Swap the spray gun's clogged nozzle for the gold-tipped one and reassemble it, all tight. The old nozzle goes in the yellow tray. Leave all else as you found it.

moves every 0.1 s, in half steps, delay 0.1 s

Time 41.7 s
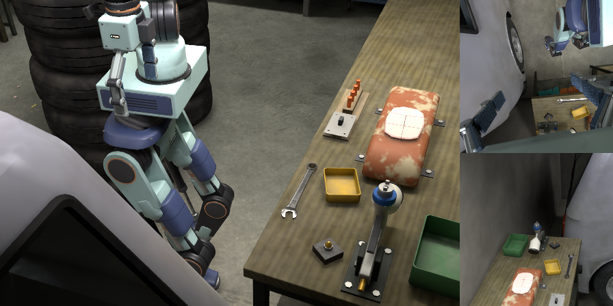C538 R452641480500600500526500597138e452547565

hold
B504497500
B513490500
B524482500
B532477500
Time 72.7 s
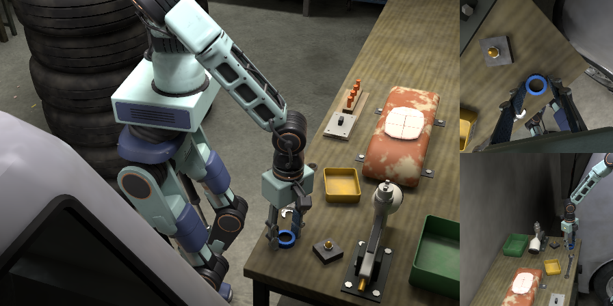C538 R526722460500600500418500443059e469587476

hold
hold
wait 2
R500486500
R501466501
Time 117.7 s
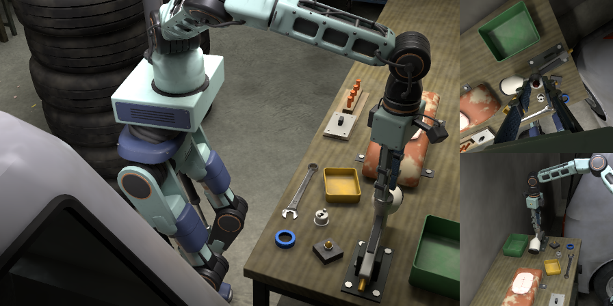C538 R574678450500600500430500429028e493589480

R500502500500600500500
R500500500500604500500
R500500500499606499500
R500500500499604499500e510484516
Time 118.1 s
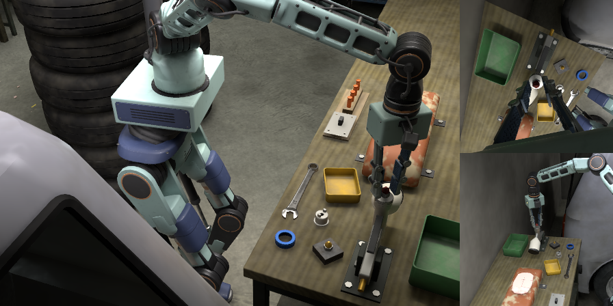C538 R574678450500600500400500496028e496585484

R500500500500604500500
R499502499501606499500
R500502500500604497500
R500500500500606500500
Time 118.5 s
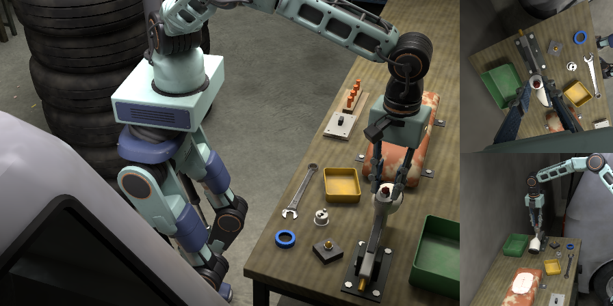C538 R574679450500600500427500568028e499582488

R501498501500606500500
R500500500500606500500e514490517
R499500501500606500500
R500502500500606500500
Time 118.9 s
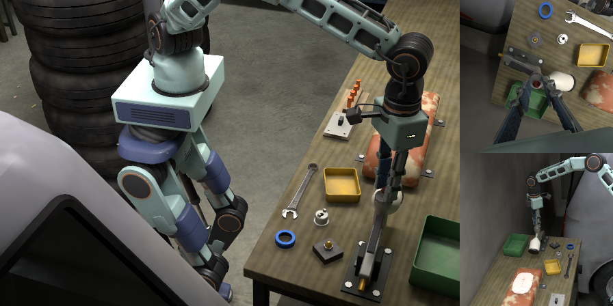C538 R574679450500600500498500600028e502580492

R500502500499604499500
R500500500499606499500
R500498500501606499500
R501500499501604499500e512496513
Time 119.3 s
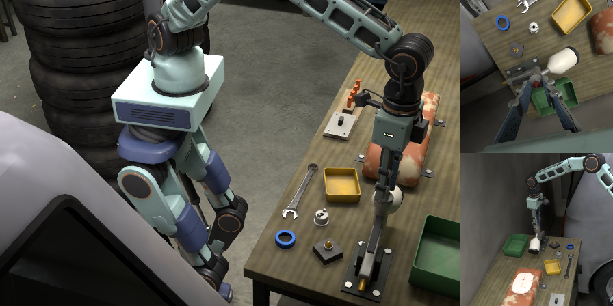C538 R574679450500600500569500572028e506578497

R500500500500606500500
R499500501500606500500
R501500501499606499500
R500502500499606499500
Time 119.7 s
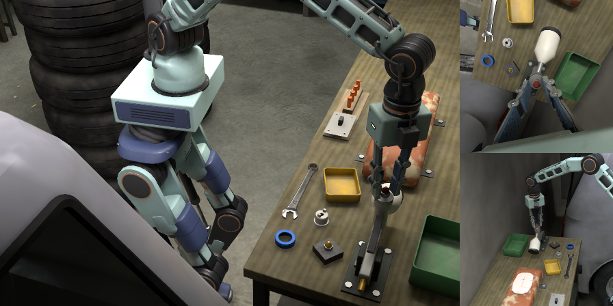C538 R574679450500600500600500501028e510577501

R500502500501606499500
R500500500501606499500
R500500500500594500500e512500513
R500500500500578500500
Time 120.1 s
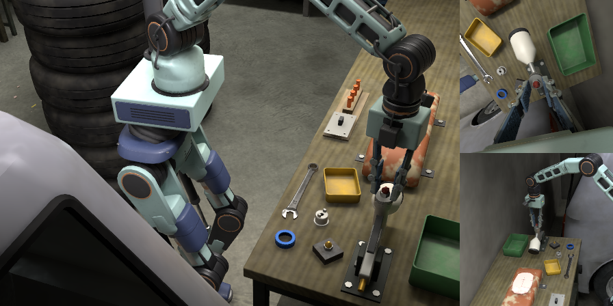C538 R574679450500600500571500430028e513576505

R499502499500554500500
hold
R501500501500504500500
R500500500
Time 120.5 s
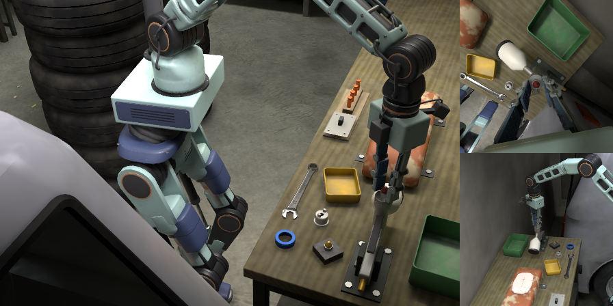C538 R574679450500600500545500411028e514576506

R500500500500500500472
hold
hold
hold
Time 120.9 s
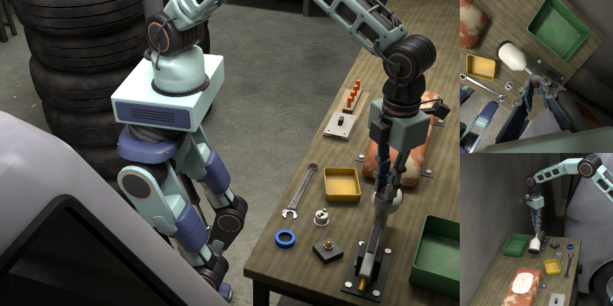C538 R574679450500600500545500411016e514576506

hold
hold
R500500500500486500500
R500500500500464500500
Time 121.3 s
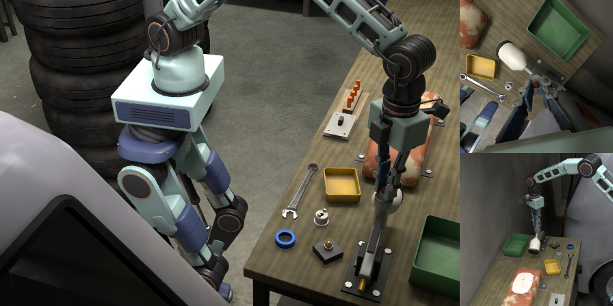C538 R574679450500600500549500413016e514576506

R500500500500440500500
R500500500499420501500
R500500500499408501500
R500500500500404500500
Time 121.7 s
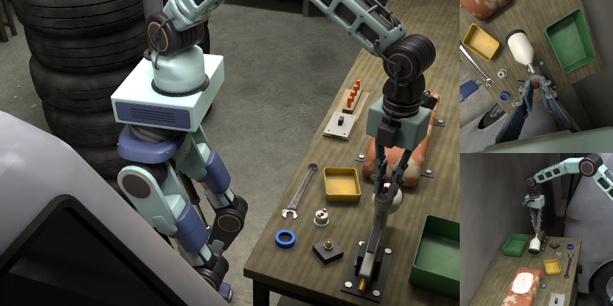C538 R574679450500600500588500453016e512576503

R500500500500404500500e482504478
R500500500499404501500
R500500500499406501500
R500500500500404503500
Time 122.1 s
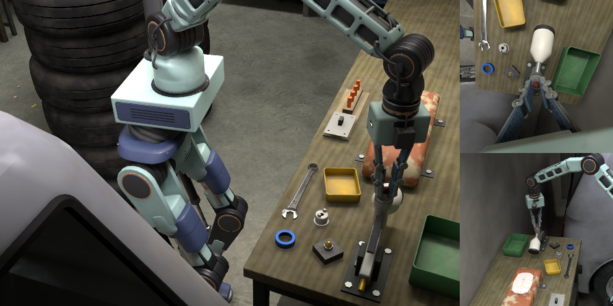C538 R574679450500600500597500523016e508577499

R500500500501404501500
R500498500500402500500e482508478
R500498500499404501500
R500496500499406501500
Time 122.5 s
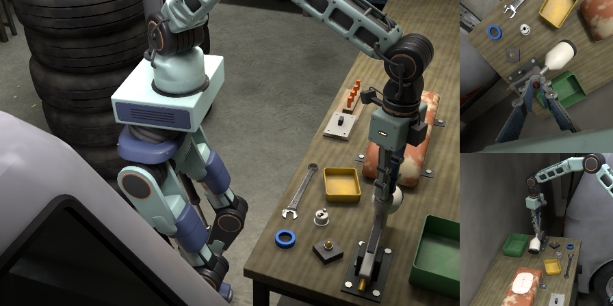C538 R574679450500600500558500582016e504578495

R500494500499412501500
R500492500499426501500
R500492500499450501500
R500492500500478500500
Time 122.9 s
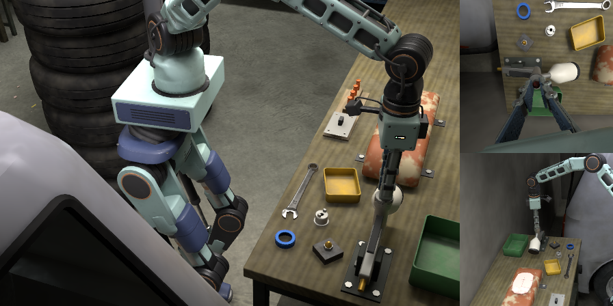C538 R574679450500600500507500600016e502579493

hold
hold
R500496500
R500498500500496500500
R500500500500476500500
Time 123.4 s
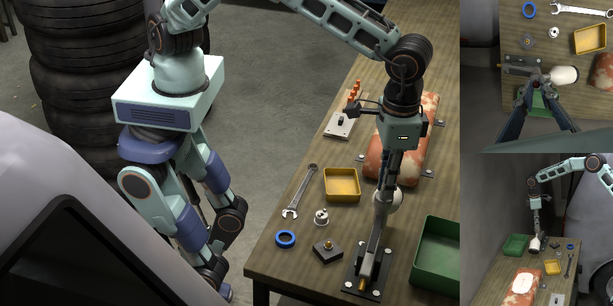C538 R574679450500600500504500600016e502580493

R500500500499452501500e489506486
R500500500499428501500
R500500500500412500500
R500500500501404501500
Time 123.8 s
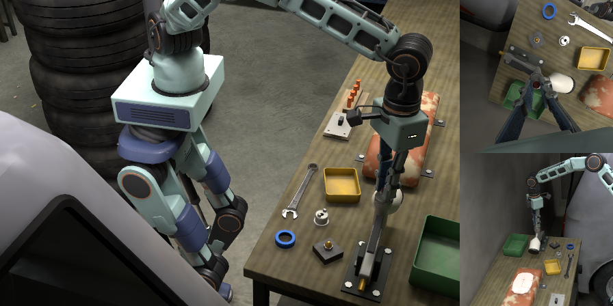C538 R574679450500600500456501590016e500581489

R500502500501402501500
R500502500500402500500
R500500500500402500500
R500500500499404501500e486516480
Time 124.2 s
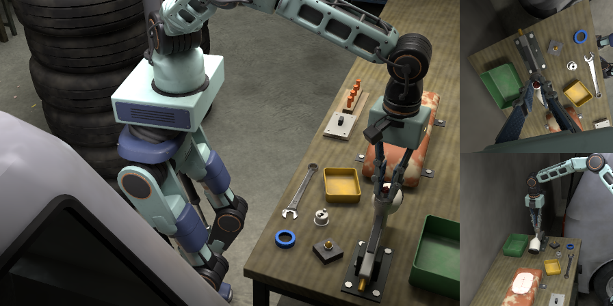C538 R574679450500600500407500537016e497584486

R500502500499402501500
R500500500500402500500
R500498500501404501500
R500498500501404501500
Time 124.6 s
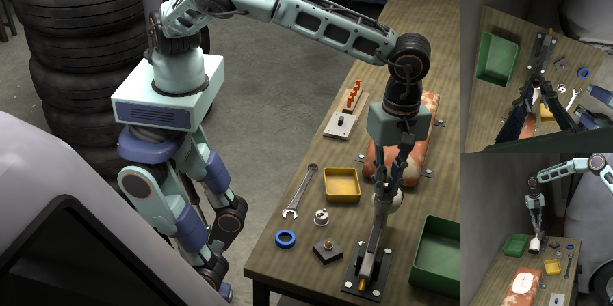C538 R574679450500600500406500465016e494587482

R500498500500404500500
R500496500500418500500e488516484
R500496500500438500500
R500498500500466500500
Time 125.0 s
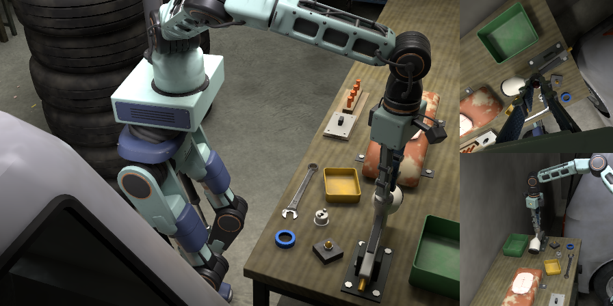C538 R574678450500600500443500418016e492591479

hold
hold
R500500500
R500498500
R500486500
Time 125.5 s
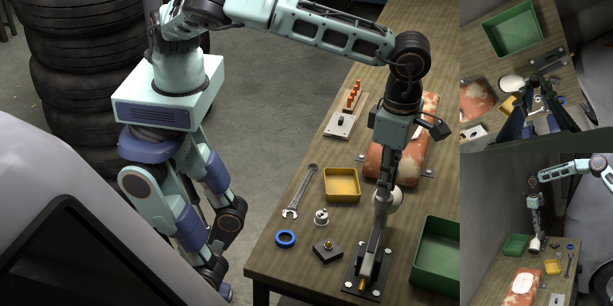C538 R574678450500600500447500415016e492591478

R498472507
R492476541500498500500
R485488577
R482498600
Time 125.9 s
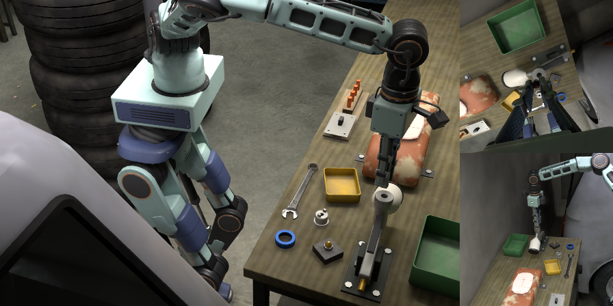C538 R572674458501600500448500415016e489584482

R482504603e480462525
R481516604501498501500e484470524
R481526601e491474522
R484536596
